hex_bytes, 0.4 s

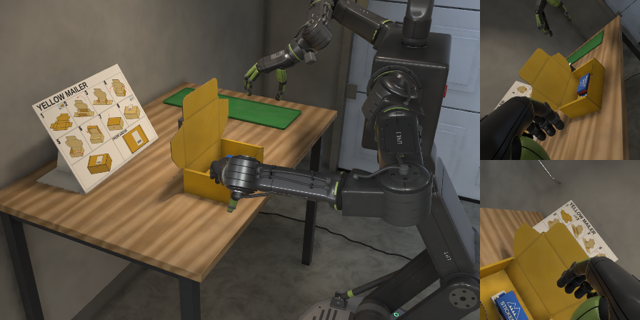R 76 557 1420, -18 98 11, -98 -18 1, 69, tips 15 5 124, 21 89 125, 4 89 126, -13 88 122, -27 89 109. L -15 649 1021, -18 93 32, 6 34 -94, 60, tips 15 -9 125, 21 -84 125, 4 -84 125, -13 -85 122, -27 -87 109. Base. Camera 1655, 1 48 88, 100 -1 0

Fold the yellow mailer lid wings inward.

7FB8068058008008004948008008008008008008008008008008008008008008007FB8008048008008005FD8008008008008008008008008008008008008008008007DCA7F70D
